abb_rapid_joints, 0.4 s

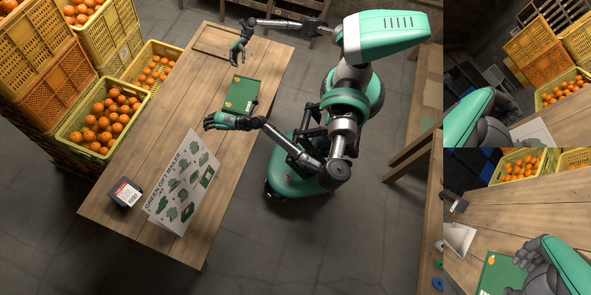R joints 63 37 -54 67 110 -69 35, 570 -97 208, -47 80 -37, 83 25 -50, 36, tips 15 21 124, 21 72 125, 4 73 125, -13 73 122, -27 75 109. L joints 64 97 -53 120 52 -40 50, 526 411 351, 47 4 -88, -88 -9 -47, 36, tips 15 -21 124, 21 -72 126, 4 -73 125, -12 -73 122, -27 -75 109. Torso joints 288. Base. Camera 282 1014 1409, 15 -43 -89, -94 -34 1
T_ROB_R: MoveAbsJ [63.3,37.2,-54.0,66.5,109.7,-69.0,34.5], vmax, fine, tool0;
T_ROB_R: g_MoveTo 36.2;
T_ROB_R: Set_thumb [15.1,21.4,124.5];
T_ROB_R: Set_index [21.2,72.2,125.2];
T_ROB_R: Set_middle [4.3,73.0,125.1];
T_ROB_R: Set_ring [-12.7,73.5,121.6];
T_ROB_R: Set_little [-27.3,75.1,109.2];
T_ROB_L: MoveAbsJ [63.5,97.5,-53.2,119.8,52.4,-39.8,50.3], vmax, fine, tool0;
T_ROB_L: g_MoveTo 36.2;
T_ROB_L: Set_thumb [15.1,-21.3,124.5];
T_ROB_L: Set_index [21.1,-72.2,125.8];
T_ROB_L: Set_middle [4.1,-72.7,125.4];
T_ROB_L: Set_ring [-12.3,-72.9,121.9];
T_ROB_L: Set_little [-27.2,-75.3,109.2];
Set_torso [287.7];
Set_base [0.0,0.0,0.0];

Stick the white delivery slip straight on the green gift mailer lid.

T_ROB_R: MoveAbsJ [63.3,37.2,-54.0,66.7,109.6,-69.0,34.5], vmax, fine, tool0;
T_ROB_R: g_MoveTo 36.0;
T_ROB_R: Set_thumb [15.5,21.4,123.8];
T_ROB_R: Set_index [21.1,72.3,125.2];
T_ROB_R: Set_middle [4.3,72.8,125.1];
T_ROB_R: Set_ring [-12.7,73.3,121.6];
T_ROB_R: Set_little [-27.3,75.4,109.3];
T_ROB_L: MoveAbsJ [65.2,99.1,-55.2,117.4,49.4,-35.6,51.6], vmax, fine, tool0;
T_ROB_L: g_MoveTo 36.3;
T_ROB_L: Set_thumb [15.1,-20.5,124.7];
T_ROB_L: Set_index [21.0,-72.6,126.0];
T_ROB_L: Set_middle [4.1,-73.3,125.5];
T_ROB_L: Set_ring [-12.3,-72.8,121.9];
T_ROB_L: Set_little [-27.3,-75.1,109.2];
Set_base [0.0,-0.1,0.0];
